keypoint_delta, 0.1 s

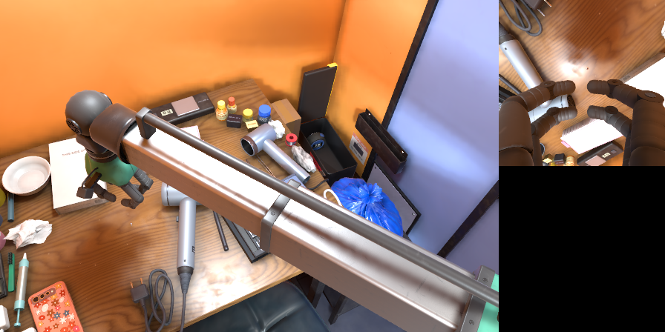R -251 753 485, 0 100 0, -94 0 33, 13, tips 18 -14 131, 18 14 130, -18 14 130, -18 -14 130. Camera 1236, 1 80 60, 100 -1 0

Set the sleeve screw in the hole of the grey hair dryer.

R500527500504500499496500502t500501499i500500500m500500500r500499500
